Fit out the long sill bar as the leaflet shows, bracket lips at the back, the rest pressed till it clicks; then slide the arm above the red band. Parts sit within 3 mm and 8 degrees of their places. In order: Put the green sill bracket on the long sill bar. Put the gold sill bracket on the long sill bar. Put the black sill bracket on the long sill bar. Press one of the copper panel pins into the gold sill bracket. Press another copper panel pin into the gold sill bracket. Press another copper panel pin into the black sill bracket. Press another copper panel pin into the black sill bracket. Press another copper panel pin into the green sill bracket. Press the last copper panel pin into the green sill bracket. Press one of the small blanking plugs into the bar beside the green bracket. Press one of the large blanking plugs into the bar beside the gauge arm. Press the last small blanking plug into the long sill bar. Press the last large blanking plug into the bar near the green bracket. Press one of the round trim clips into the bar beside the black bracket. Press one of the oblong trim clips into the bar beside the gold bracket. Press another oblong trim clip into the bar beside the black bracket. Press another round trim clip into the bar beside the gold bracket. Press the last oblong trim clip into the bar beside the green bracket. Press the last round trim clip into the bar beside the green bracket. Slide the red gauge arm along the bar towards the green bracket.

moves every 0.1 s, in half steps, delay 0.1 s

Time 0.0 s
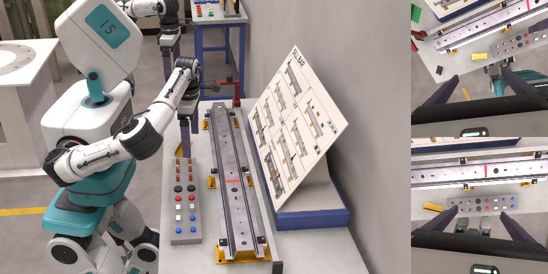C534 R490697528500600500485500401128e464645460 L472672602500600500485500401128e424627656

hold
B500500494
B500500479
L501500498 B500500462
B500500454
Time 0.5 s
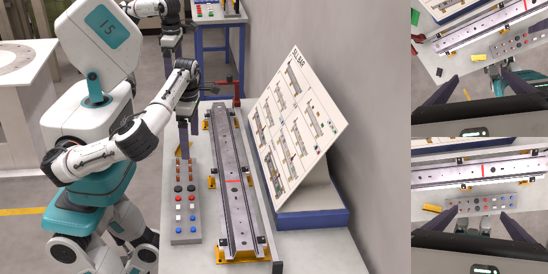C534 R489697525500600500480500402128e462645458 L474672599500600500481500402128e427627655

R499500498 B500500458
B500500472
hold
R502500502 L500500502
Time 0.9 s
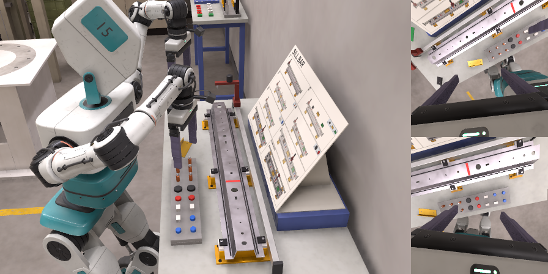C534 R486697514500600500470500405128e450645450 L480672590500600500470500405128e441627651

hold
hold
hold
hold
L502500502
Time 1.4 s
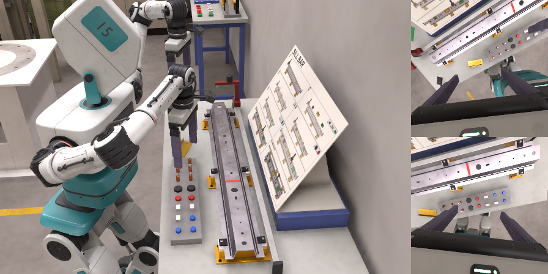C534 R486697515500600500470500405128e451645451 L479672590500600500470500404128e440627651

L503498507498496500500
L504498511496494499500
L507498516496492497500e486508511
L508498522494490497500e481508513
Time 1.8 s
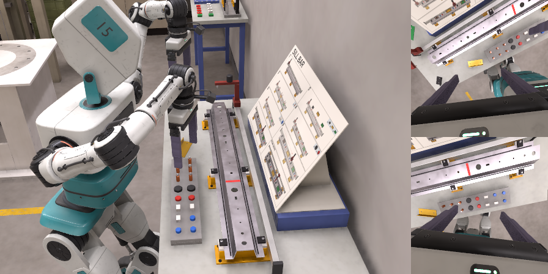C534 R486697515500600500470500405128e451645451 L480672592500600498473499404128e440628652

L509498526493488497500e480514519
L512498531493486497500e481520523
L512500535490484498500e481524523
L511502537488482498500e479528526
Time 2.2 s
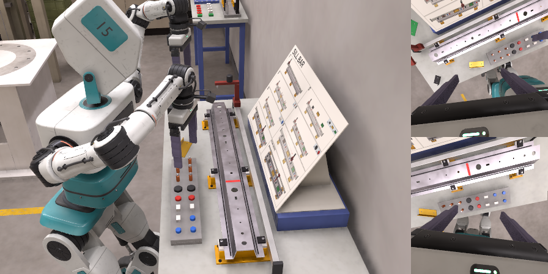C534 R486697515500600500470500405128e451645451 L482671597503600493481494402128e436631656

L512504541488480498500e478532528
L512506543488480500500e478536528
L514510543486482499500e480540529
L514514543486482499500e482546529
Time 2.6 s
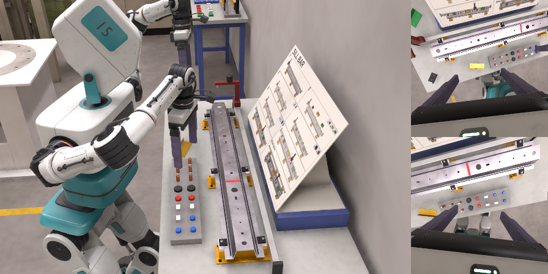C534 R486697515500600500470500405128e451645451 L485672606506598484496484401128e431639663

L512520543484482501500e486552530
L515524540483484503500e490554529
L515528536483486505500e495554526
L517534530483486505500e500556522
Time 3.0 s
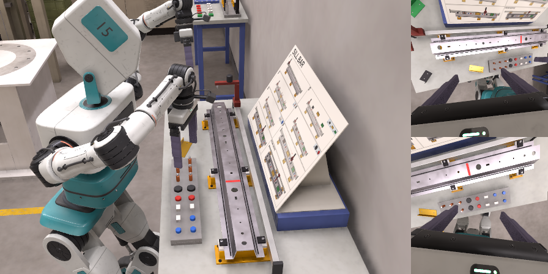C534 R486697515500600500470500405128e451645451 L488676616508595471509470405128e428651670

L516538521485488505500e508558520
L517540516486492508500e515558517
L521542508486494509500e522558514
L522544500486496508500e529554510
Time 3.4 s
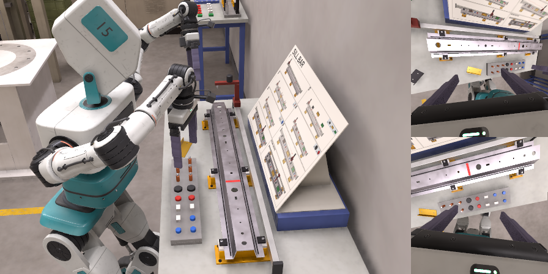C534 R486697515500600500470500405128e451645451 L492685621507591459519458411128e429664674

L524544492490498508500e533550506
L523542484492502509500e542546502
L525538478494504509500e547542499
L525536474498504508500e550532495
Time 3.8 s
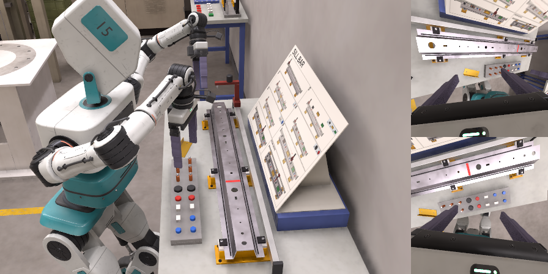C534 R486697515500600500470500405128e451645451 L497694619502587450523451416128e437676676

L524532472503506507500e550522493
L524528470505508505500e551514491
L524526470507506503500e549508489
L524522472509506504500
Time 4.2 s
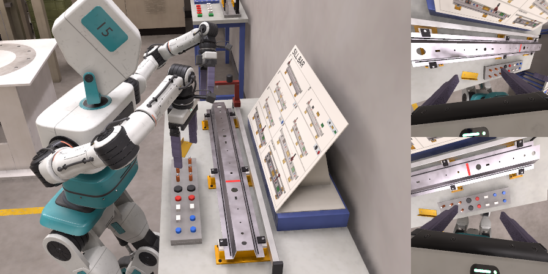C534 R486697515500600500470500405128e451645451 L502701613494587451521453414128e448681674

L521518474512506502500
L521516478514506501500e542492482
Re500496500 L520512483515504499500e531476486
L519508487517502497500e525470485
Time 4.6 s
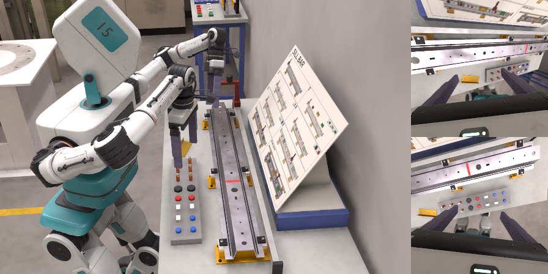C534 R486697515500600500470500404128e451645451 L507706607490591460518462409128e459681670

L522504492521502496500e528460481
L523500496523502496500e528458481
L520498502521500496500e519466485
L517500507519498496500e513466486
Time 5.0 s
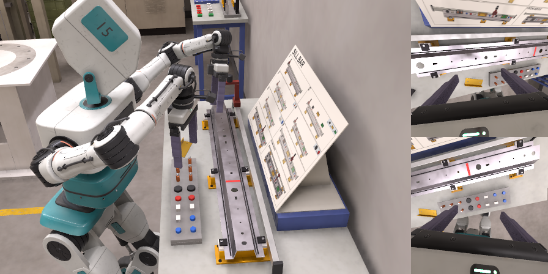C534 R486697515500600500470500405128e450645451 L512707606491596473516474405128e465674667

L516496511517496495500e509466487
L514494513517496495500e504470491
L511494514515496495500e504472491
L511492514513496494500e502476492
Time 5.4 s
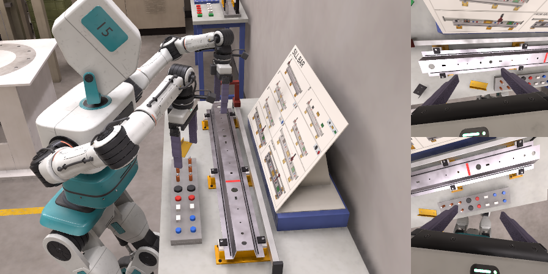C534 R486697515500600500470500405128e450645451 L515706608495599486518487402128e467667664

L511492514513496494500e499478494
L509494514511496496500e499480494
L506494511509496498500e497482495
L504494511507496497500e496486497
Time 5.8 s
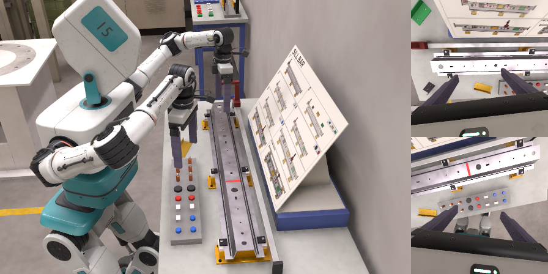C534 R486697515500600500470500405128e450645451 L518705611498600496520496402128e467662663

L504496509505498497500
L503498505504500499500
hold
hold
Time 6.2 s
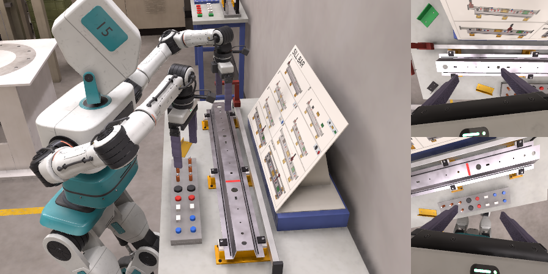C534 R486697515500600500470500405128e450645451 L518704613500600500522500402128e467659662

hold
L506500509500498500480
L516498521500496498500
L530498534501494496500
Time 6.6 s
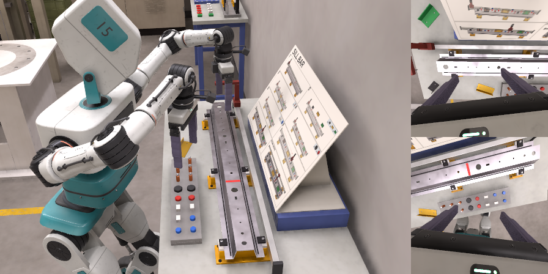C534 R486697515500600500470500405128e450645451 L519704614500600500522500403128e467659662

L540498546503490494500
L551500563503488493500
L559500573503486493500e500500500
L564502578505484493500e501494496
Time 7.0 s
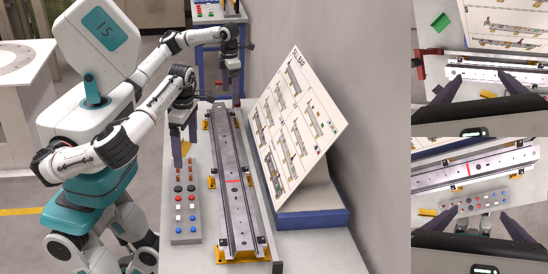C534 R486697515500600500470500405128e450645451 L528703624504600502529501404108e467661663

L566502578506484491500e507494493
L566504580506484489500e507496493
L568508580506484489500e514498489
L568512580506482491500e521506486
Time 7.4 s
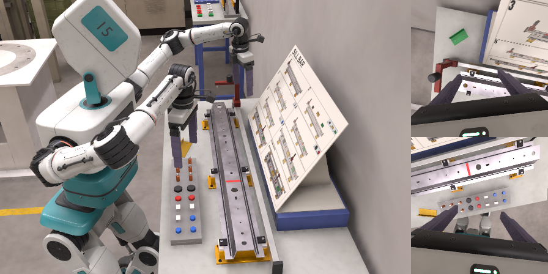C534 R486697515500600500470500405128e450645451 L542704642509599506541502409108e468660661

L566516578506482491500
L564524578506484489500
L565530576506484489500
L561542573506484489500
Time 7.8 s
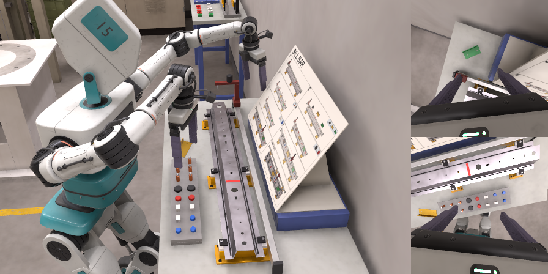C534 R486697515500600500470500404128e450645451 L556708659514599510552502415108e474660657

L558552566506484489500
L550566559506484489500
L542576547506484491500
L528578532506486491500
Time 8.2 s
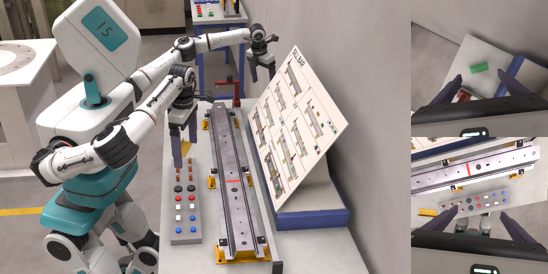C534 R486697515500600500470500405128e450645451 L568719674518597516563501422108e482664652

L519574516506488491500
L509558508503492493500
L504542503501494496500
L502528500
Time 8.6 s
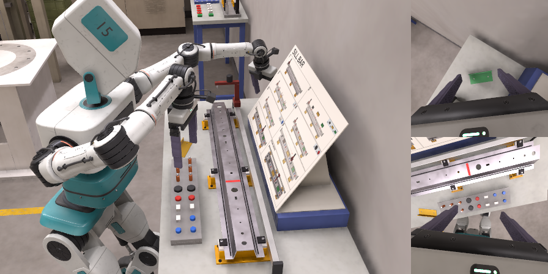C534 R486697515500600500470500405128e450645451 L572735679522595521570500428108e483670652

L502514500
L500504500
hold
hold
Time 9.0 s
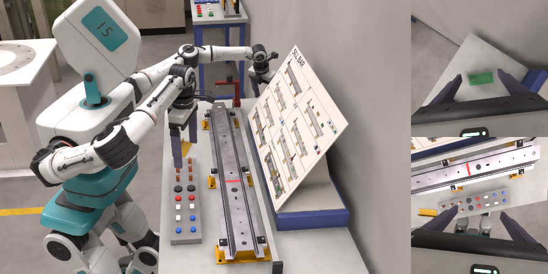C534 R486697515500600500470500405128e450645451 L572739679522595521571500429108e483672652

L500510500
L500520500
L500530500
L500536498
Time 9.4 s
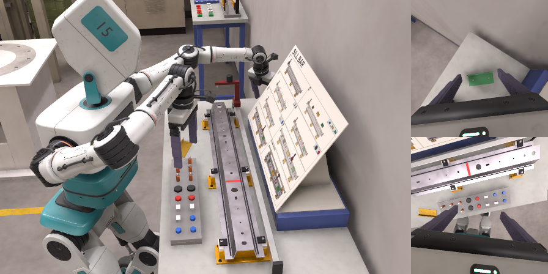C534 R486697515500600500470500405128e450645451 L572741679522595521571500429108e483673652

L500534500
L500528500
L500518500
L500510498
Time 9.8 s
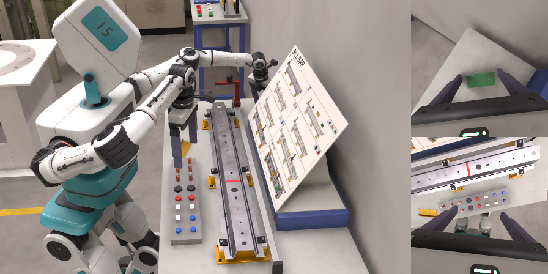C534 R486697515500600500470500405128e450645451 L572748679522595521571500429108e484675652

hold
L500500500
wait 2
L500500500500500500460
L500500500500500500460
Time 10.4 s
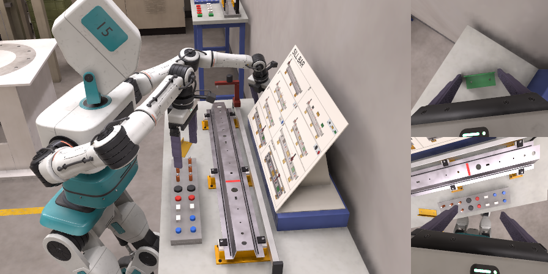C534 R486697515500600500470500405128e450645451 L572750679522595521571500429108e484676652

L500500500500500500460
L500500500500500500460
L500500500502500500490
L500500500500500500490
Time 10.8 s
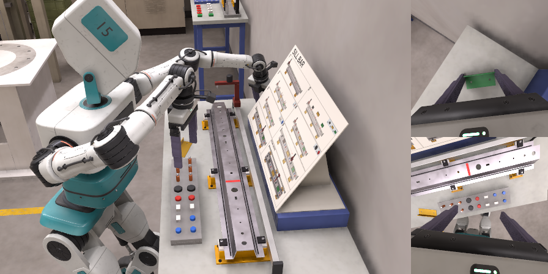C534 R486697515500600500470500405128e450645451 L572750679522595521571500429090e484676652

L500500500500500500490
L500496500
L500490500
L500480500
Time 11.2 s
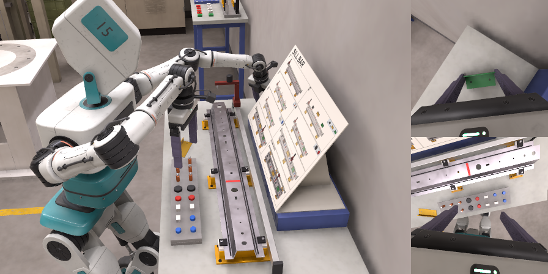C534 R486697515500600500470500405128e450645451 L572749679522595522571500429090e484676652

L495464495500504500500
L488446489500506500500
L476432479500508500500
L460424464500512500500e451492541
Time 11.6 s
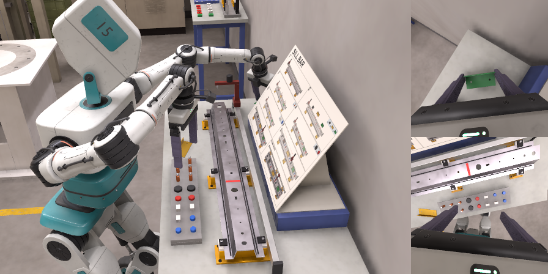C534 R486697515500600500470500405128e450645451 L570740678523595521568500427090e481673655

L449426449500514500500
L442434440500514500500
L440442433498514502500
L438448429498514502500
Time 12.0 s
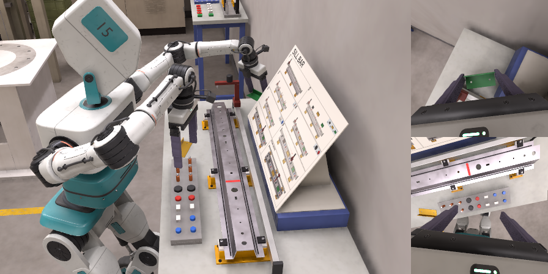C534 R486697515500600500470500405128e450645451 L559724666526595519560500420090e469672664

L439452425500514502500
L440456421499514504500
L441460417499514504500
L443464414500514502500
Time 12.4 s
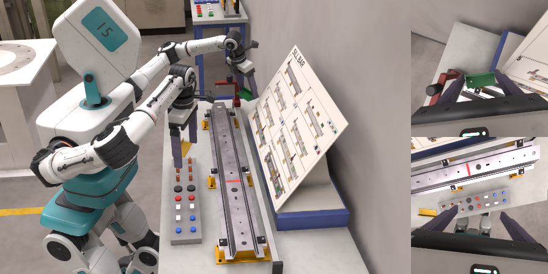C534 R486697515500600500470500405128e450645451 L546714649527595516551500414090e463675668

L446466412498514502500e498480498
L448466410498514502500
L449468409500514502500
L451472405499514504500
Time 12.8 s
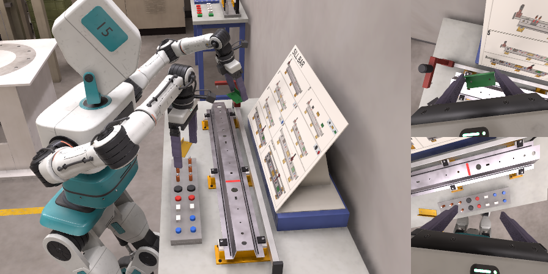C534 R486697515500600500470500405128e450645451 L534706630529595513542500409090e462672668

L454472403497514504500
L454474401498514502500
L456478400500514502500e526450468
L461480397500516502500e528444461
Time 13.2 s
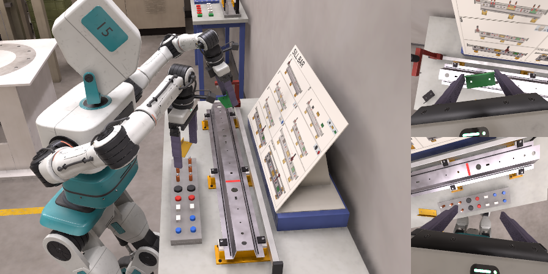C534 R486697515500600500470500405128e450645451 L524700609530595511533500405090e467664663

L465482395498514502500e530444453
L467488396498514502500
L474496405498514502500
L479506419498512502500
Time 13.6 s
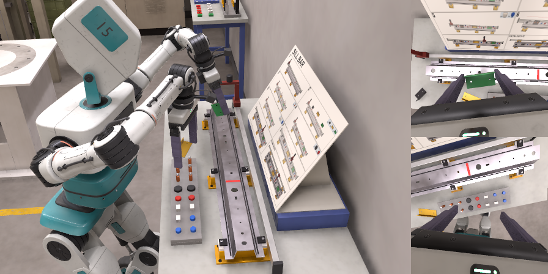C534 R486697515500600500470500405128e450645451 L517697587531595508522501403090e474652653

L487516440498508502500
L494522466
L497518485
L499508496500502502500
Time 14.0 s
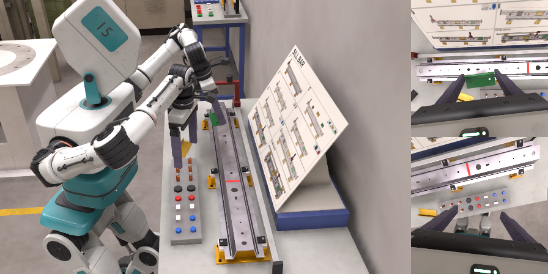C534 R486697515500600500470500405128e450645451 L515700576531595505518500402090e479648645

hold
hold
hold
B500500495
B500500482
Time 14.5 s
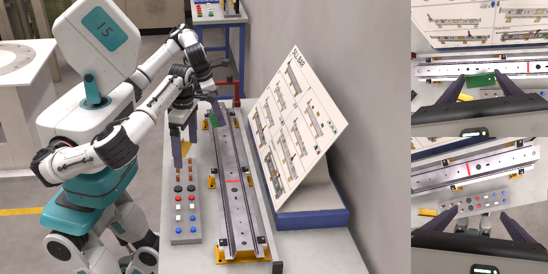C534 R486697515500600500470500405128e450645451 L515701576530595505517500401090e479648645

B500500468
L499500496 B500500462
B500500470
hold
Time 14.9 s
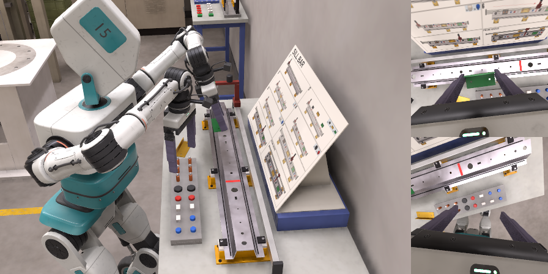C534 R483697508500600500462500407128e442645447 L517701566531595503509500400090e487648638

L500500504
hold
L500498500
hold
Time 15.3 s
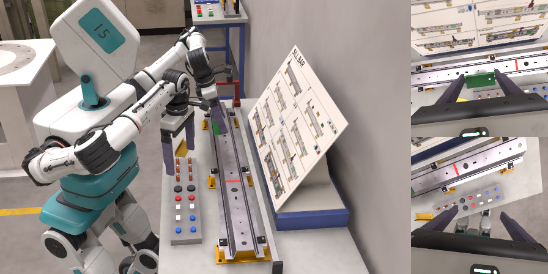C534 R482697506500600500461500408128e440645446 L517701564531595502507500400090e489648636

hold
hold
R495500490 L501502488
R486500477 L505504470
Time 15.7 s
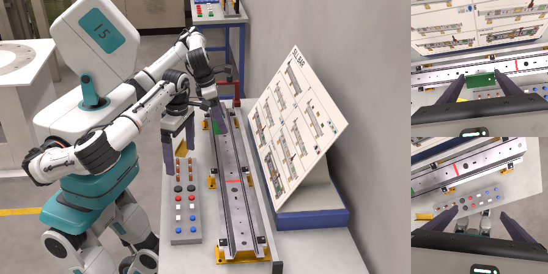C534 R482697506500600500461500408128e440645446 L517701563531595502507500400090e489648636

R477500460 L509508449
R469500445 L510512433
R462498430 L513514415
R455498420 L515516401e524480408
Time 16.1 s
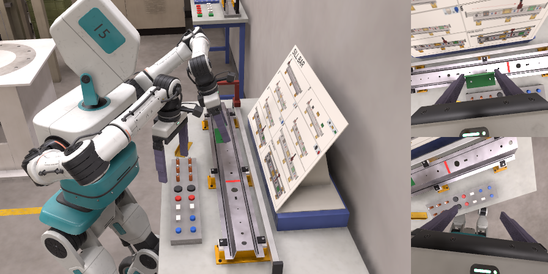C534 R477697496500600500461500408128e435646438 L519703551530595503507501400090e493645626

R451500413 L515518397e519484401
R449500413 L515518395e517494401
R449498413e418510451 L517520395e513502401
R449498413e411504458 L517520395e507508400
